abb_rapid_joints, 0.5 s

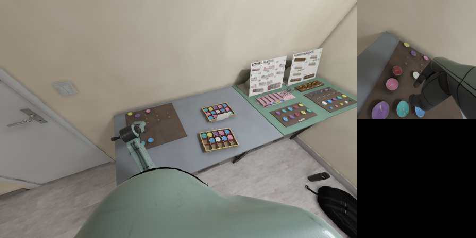R joints -14 7 120 -18 -93 22, 579 76 925, 1 -1 -100, 97 -26 1, 11, tips 19 35 149, 21 77 150, 8 53 90, -13 48 80. Torso joints 661. Base. Head -20 52. Camera 101 -26 1635, 58 -21 -79, -34 -94 0
MoveAbsJ [-13.8,7.3,119.9,-17.6,-93.1,22.2], vmax, fine, tool0;
g_MoveTo 11.1;
Set_thumb [19.3,34.7,149.0];
Set_index [20.7,77.3,150.3];
Set_middle [7.6,52.5,89.7];
Set_ring [-13.4,48.2,80.1];
Set_torso [661.5];
Set_base [0.0,0.0,0.0];
Set_head [-20.0,51.9];

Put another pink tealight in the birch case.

MoveAbsJ [-19.3,10.1,112.8,-18.2,-89.2,25.0], vmax, fine, tool0;
g_MoveTo 11.5;
Set_thumb [19.4,34.5,149.0];
Set_index [20.3,77.8,150.4];
Set_middle [7.4,52.5,89.0];
Set_ring [-13.4,48.4,79.5];
Set_head [-19.9,52.0];
